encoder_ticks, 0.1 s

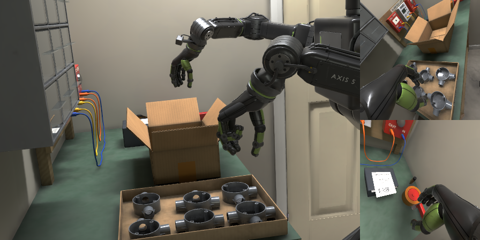R joints 106 59 -99 104 63 -92 88, 521 -355 195, -1 0 -100, 70 -71 -1, 50, tips 15 14 124, 21 79 125, 4 79 125, -12 80 122, -28 82 109. L joints 24 78 -9 108 97 -74 -18, 420 365 165, -3 -2 -100, -77 64 1, 32, tips 15 -23 124, 24 -70 125, 6 -70 125, -10 -40 66, -21 -39 60. Torso joints 369. Base. Camera 559 1201 450, -1 -97 -24, -100 3 -8
3254,2722,925,3229,2759,998,3049,50,15,14,124,21,79,125,4,79,125,-12,80,122,-28,82,109,2324,2936,1944,3282,3155,1206,1848,32,15,-23,124,24,-70,125,6,-70,125,-10,-40,66,-21,-39,60,369,0,0,2048

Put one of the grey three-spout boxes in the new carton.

3253,2722,924,3230,2759,999,3050,50,15,14,124,21,79,125,4,80,125,-12,80,122,-27,82,109,2409,2943,1812,3269,3180,1247,1791,32,15,-23,124,24,-69,125,6,-71,125,-10,-40,65,-21,-39,60,370,0,0,2048
